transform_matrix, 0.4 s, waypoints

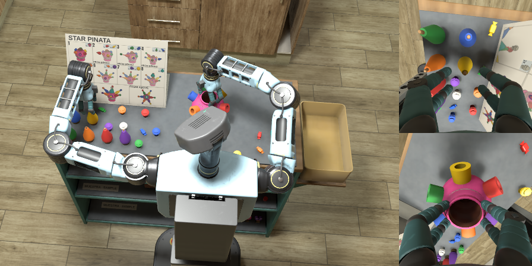R 487 5 1034, 0 0 -100, -82 -57 0, 52, tips 19 -34 131, 19 34 131, -19 35 131, -19 -36 131. L 430 488 997, 0 0 -100, 100 8 0, 48, tips 19 32 131, 19 -32 131, -19 -32 131, -19 32 131. Base. Camera -635 45 2566, 53 -1 -85, 5 -100 4
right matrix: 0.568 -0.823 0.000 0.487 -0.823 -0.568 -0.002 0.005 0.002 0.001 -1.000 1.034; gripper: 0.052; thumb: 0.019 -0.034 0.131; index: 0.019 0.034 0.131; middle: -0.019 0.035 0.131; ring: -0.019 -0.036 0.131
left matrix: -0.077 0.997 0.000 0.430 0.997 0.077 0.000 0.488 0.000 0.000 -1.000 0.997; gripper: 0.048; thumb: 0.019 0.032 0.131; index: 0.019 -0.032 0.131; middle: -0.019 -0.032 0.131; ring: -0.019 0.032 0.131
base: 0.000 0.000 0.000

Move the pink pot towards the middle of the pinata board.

right matrix: 0.568 -0.823 -0.001 0.486 -0.823 -0.568 -0.002 0.005 0.001 0.001 -1.000 1.035; gripper: 0.060; thumb: 0.019 -0.039 0.131; index: 0.019 0.039 0.131; middle: -0.019 0.040 0.131; ring: -0.019 -0.041 0.131
left matrix: -0.076 0.997 0.000 0.430 0.997 0.076 0.000 0.488 0.000 0.000 -1.000 0.997; index: 0.019 -0.033 0.131; middle: -0.019 -0.033 0.131; ring: -0.019 0.033 0.131
